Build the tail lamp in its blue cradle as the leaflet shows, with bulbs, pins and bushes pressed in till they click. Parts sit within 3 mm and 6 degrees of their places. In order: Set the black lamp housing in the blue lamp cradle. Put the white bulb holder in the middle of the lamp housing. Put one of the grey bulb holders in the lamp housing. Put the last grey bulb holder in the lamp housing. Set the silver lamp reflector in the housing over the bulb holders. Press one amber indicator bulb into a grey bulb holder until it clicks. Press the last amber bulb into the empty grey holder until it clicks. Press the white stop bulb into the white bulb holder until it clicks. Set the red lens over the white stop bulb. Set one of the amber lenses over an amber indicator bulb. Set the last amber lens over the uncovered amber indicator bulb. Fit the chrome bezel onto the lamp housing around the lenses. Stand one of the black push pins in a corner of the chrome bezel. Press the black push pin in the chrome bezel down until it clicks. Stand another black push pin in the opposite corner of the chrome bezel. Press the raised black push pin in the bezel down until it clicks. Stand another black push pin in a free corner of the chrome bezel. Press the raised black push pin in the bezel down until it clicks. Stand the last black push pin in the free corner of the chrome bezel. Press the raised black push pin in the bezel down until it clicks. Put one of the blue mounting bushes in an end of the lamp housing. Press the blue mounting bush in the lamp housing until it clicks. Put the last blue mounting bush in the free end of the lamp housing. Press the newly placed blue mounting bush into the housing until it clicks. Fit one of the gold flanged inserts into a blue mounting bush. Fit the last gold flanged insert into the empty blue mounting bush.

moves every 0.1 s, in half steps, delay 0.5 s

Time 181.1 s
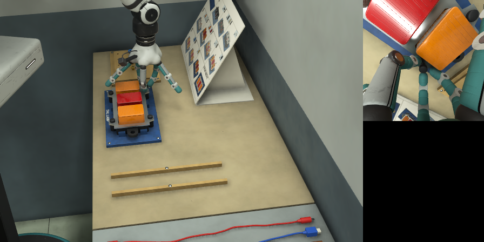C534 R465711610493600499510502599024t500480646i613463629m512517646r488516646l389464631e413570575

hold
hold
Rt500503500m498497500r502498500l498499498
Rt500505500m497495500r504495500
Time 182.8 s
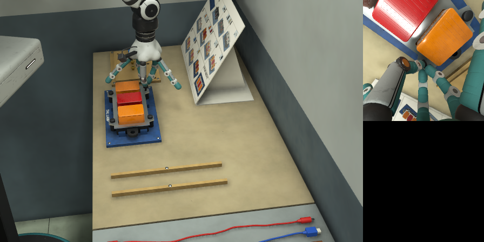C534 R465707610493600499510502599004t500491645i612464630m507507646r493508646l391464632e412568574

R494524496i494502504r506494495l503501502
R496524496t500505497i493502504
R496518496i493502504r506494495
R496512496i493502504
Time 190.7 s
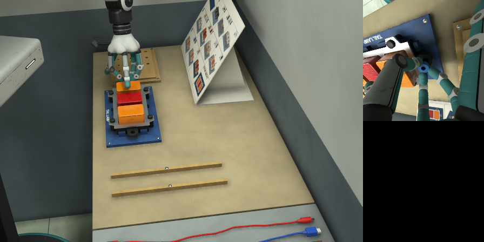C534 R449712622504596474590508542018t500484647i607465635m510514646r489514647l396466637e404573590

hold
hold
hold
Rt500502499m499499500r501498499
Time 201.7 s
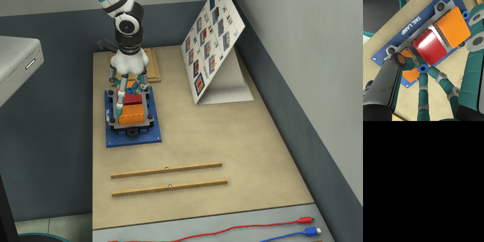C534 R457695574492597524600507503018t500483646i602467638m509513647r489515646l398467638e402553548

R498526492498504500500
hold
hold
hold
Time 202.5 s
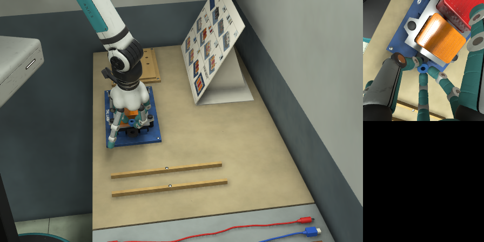C534 R459707556497596526598508483018t500483646i602467638m509513647r489515646l398467638e411558539

R498522500
R496512500
R496506498
R498502498
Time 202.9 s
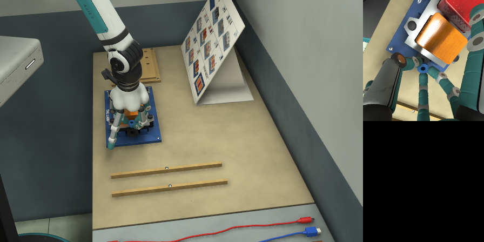C534 R458709556497596526598508483018t500483646i602467638m509513647r489515646l398467638e411558539

R500502498
hold
R498500500
hold
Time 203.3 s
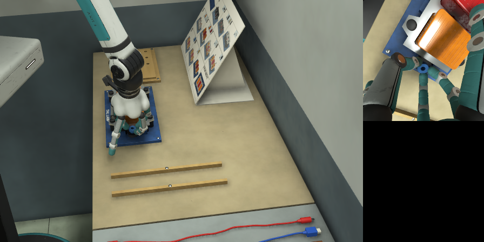C534 R458714556496596527598508483018t500483646i602467638m509513647r489515646l398467638e415562539

hold
hold
Rt500501500m499499500r500499500
Rt500501500m500499500r500499500
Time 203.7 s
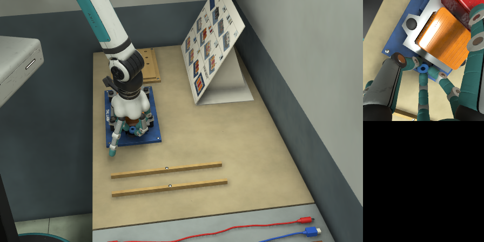C534 R459714556496596527598508483018t500483646i602467638m510513647r489515646l398467638e416562539

Rt500499500m500501500r500501500
Rm501501500r500501500
Rt500499500r499501500
Rt500498500m501501500r499502500
Rt500495500i501500500m503504500r497504500l499500500
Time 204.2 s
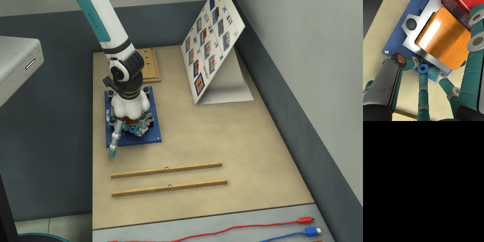C534 R459714556496596527598508483019t500482646i602467638m510513647r489515646l398467638e416562539

Rt500495500i506498496m504506500r497504500l494498496
Rt500496500i508497494l492498494
Ri507497494m502503500l493498494
Ri505498495l495498495
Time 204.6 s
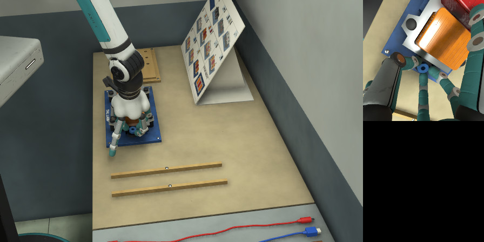C534 R459714556496596527598508483021t500481646i602467638m510514647r489516646l398467638e416562539

Ri503499497
R496494498496500500500i504499496l498499498
R494486500488500499500i504499496
R494484502488500497500l499500499
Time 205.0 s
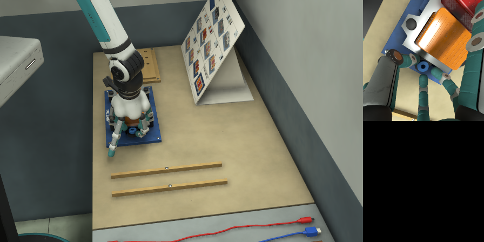C534 R459714556496596527598508483032t500476646i610464632m514520647r486520646l391465633e416562539

R498490500i504499496
hold
R498498498
hold
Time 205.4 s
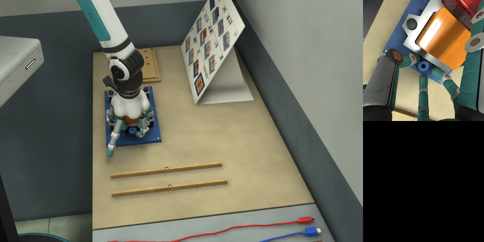C534 R458714556496597524598508483033t500475646i610464632m514520647r486520646l388463630e416562540

hold
hold
hold
hold
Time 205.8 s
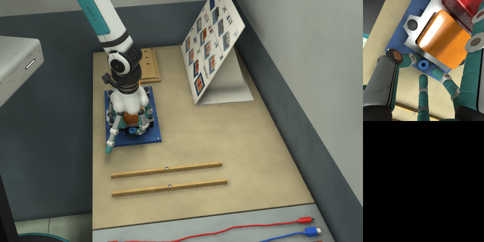C534 R458712556498598521598506482033t500475646i610464631m514520647r486520646l388463629e413560541

Rt500511501m495494500
hold
Rt500511501m495494500
Rt500509499m496493500
Rm496493500
Rm496493499
hold
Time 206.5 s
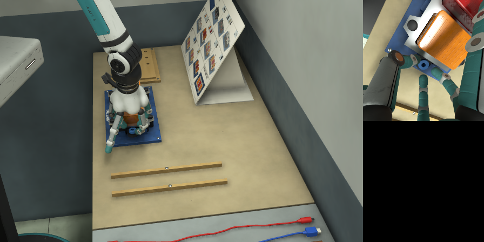C534 R458712556498598521598506482025t500483648i611464631m511516647r486520646l388463629e413560541

Rm498497499
hold
hold
R496504500
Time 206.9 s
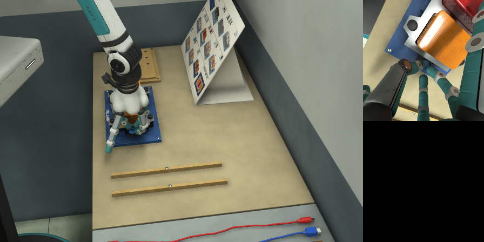C534 R458712556498598521598506482014t500492647i611464631m508510648r486520646l388463629e413560541

R498512500
R498514500
R498516498m499501501
R498518498m499502501
R498514500t500502499m499503502
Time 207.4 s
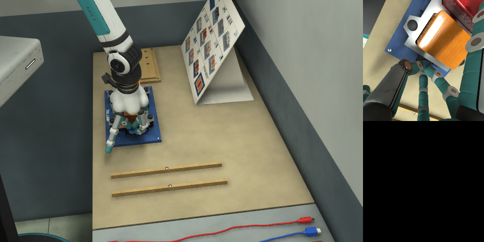C534 R458712556498598521598506482011t500492647i611464631m505507647r486520646l388463629e413560541

R498508500m499504502
R498502500
R496492500t500503499m499506503
R496484498
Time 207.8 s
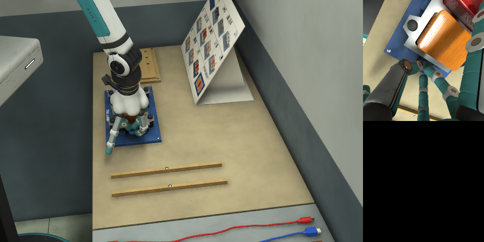C534 R458713556498598521598506482011t500491647i611464631m505506646r486520646l388463629e414561541

R498484498t500499500i501500499m501499499
R498492498
hold
hold
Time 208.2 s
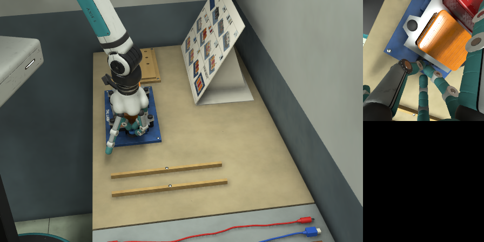C534 R458713556498598521598506482010t500492646i611464631m504506647r486520646l388463629e414561542

R498480504498498500500t500493500i504498496m504505500r506492500
R497460514498496500500t500490500m506508500r504495500
R494448540498492500500t500489500m507509500r502498500
R492450566496488500500r499501500
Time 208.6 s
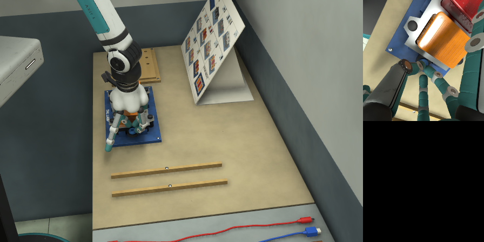C534 R458711556498598521598506482011t500492646i610465632m505507647r486520646l388463629e412559542

R493462588494484500500
R494476600492480500500
R492486604492478500500
R490492604494478500500
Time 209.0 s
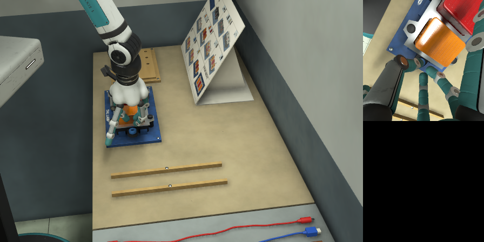C534 R458704560497598519599506485018t500483646i611464631m509513646r489515646l388463629e407555544

R490498604494476500500
R490502606492474498500
R492502606492474498500
R490504606492474498500
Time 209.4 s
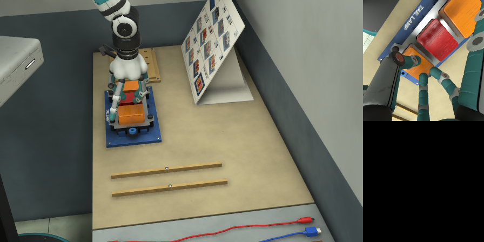C534 R456698581495599512600505499025t500480646i612463630m512516646r488516647l388463629e402554554

R492504606492474496500
R492504606492474496500
R490506604492476496500
R490508604494478496500
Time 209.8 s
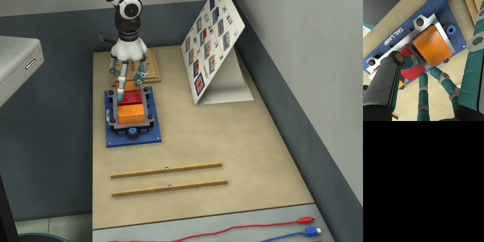C534 R455699601495600506599504515025t500480646i612463630m512517646r488516647l388463629e402556564

R490512604496478496500
R490518602496480496500
R493530594496484496500
R494540580496486496500
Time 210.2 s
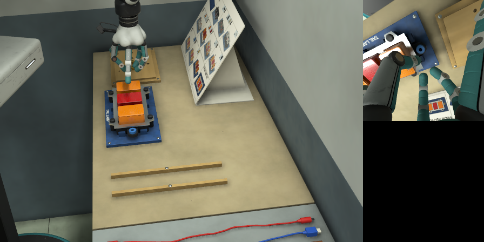C534 R453700627497600497593504536025t500479646i612463630m512517646r488516647l388463629e402564581

R495542550498490498500
R497536524
R498520506
hold
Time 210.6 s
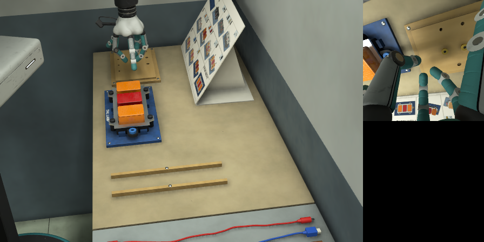C534 R451704647500600493588503548025t500480646i612463630m512517646r488516647l388463629e402572591

hold
hold
hold
hold
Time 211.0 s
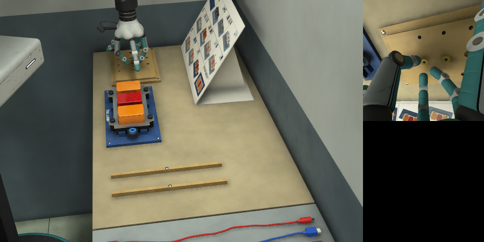C534 R451713657502600491585503553025t500480646i612463630m512517646r488516647l388463629e403582600

hold
R500498498
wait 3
R498508498
R498520498
